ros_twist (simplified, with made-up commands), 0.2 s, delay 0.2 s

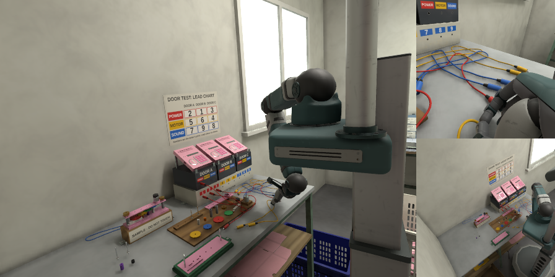R 282 -210 17, 57 2 -82, 6 -100 2, 0, tips 19 38 106, 20 51 108, 7 44 66. Camera -76 733 527, 58 -79 -18, -81 -57 -10

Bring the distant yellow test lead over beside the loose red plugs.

twist: {linear: {x: -0.001, y: -0.004, z: -0.002}, angular: {x: 0.00, y: 0.00, z: 0.00}}
gripper: {position: 0.000}
thumb: {thumb_x: 0.000, thumb_y: 0.000, thumb_z: 0.000}
index: {index_x: 0.000, index_y: 0.000, index_z: 0.000}
middle: {middle_x: 0.000, middle_y: 0.000, middle_z: 0.000}
